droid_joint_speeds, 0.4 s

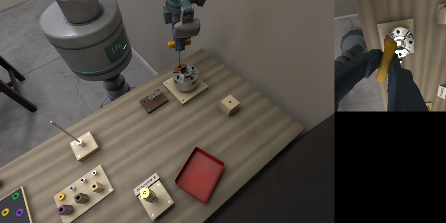R joints 3 25 119 -1 36 139, 495 -23 200, 1 -1 -100, 63 -77 1, 16. Torso joints 249. Base. Camera 721 -476 621, -29 42 -86, 88 47 -7

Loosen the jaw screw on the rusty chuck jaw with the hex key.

[-0.01, 0.00, -0.01, 0.00, 0.00, -0.49, 1.00, 0.000, 0.000, 0.000, 0.000]
